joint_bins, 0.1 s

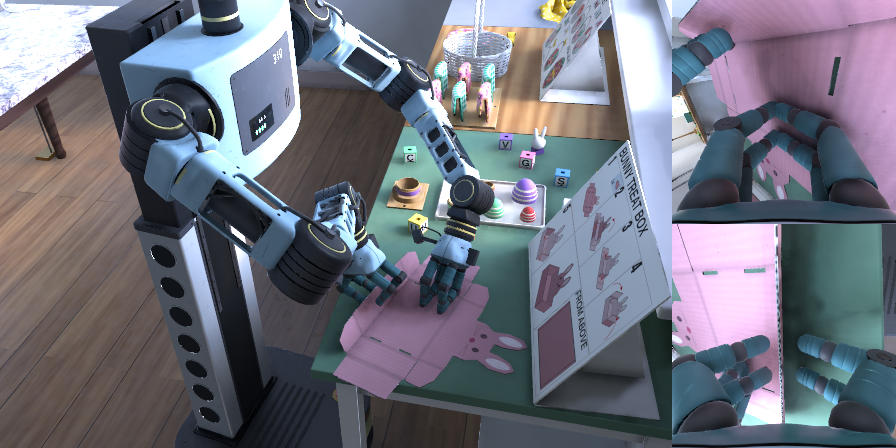R joints 63 12 -117 111 34 -85 -54, 306 -10 757, 36 -8 -93, -91 18 -37, 23, tips 19 -20 109, 19 20 109, -19 20 109, -19 -20 109. L joints 41 36 -75 83 97 -50 -76, 406 28 749, -12 -68 -72, 15 71 -69, 0, tips 19 -3 127, 19 -11 132, -19 -10 132, -19 -3 126. Torso joints 714. Base. Camera 647 -873 1648, -35 72 -60, 92 39 -7

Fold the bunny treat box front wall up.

128 128 128 128 128 128 128 41 128 132 128 128 124 128 128 124 128 128 132 128 128 128 128 128 128 128 128 1 128 128 128 128 128 128 128 128 128 128 128 128 128 128 128 128
